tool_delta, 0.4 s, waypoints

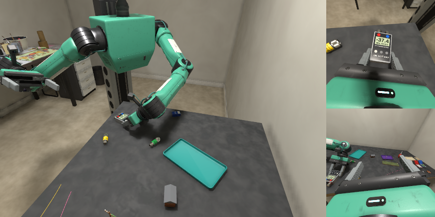R -412 266 516, 83 7 -55, -48 -39 -78, 110. L -156 518 662, -61 67 43, 57 -1 82, 55. Camera 538, 1 56 83, 100 -1 0

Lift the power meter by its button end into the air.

R500500500500500500500 L504500495500500500490
